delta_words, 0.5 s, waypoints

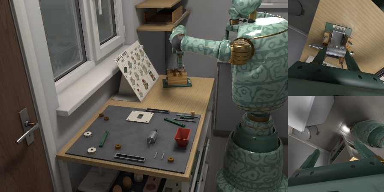R 617 563 2069, -1 100 0, 45 0 -89, 110. L 202 631 1807, 0 100 -1, -1 -1 -100, 58. Base. Camera 772, -2 43 90, 100 5 0

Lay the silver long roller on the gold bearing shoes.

R right 0 L down 8 near 1 close 10 B500500500
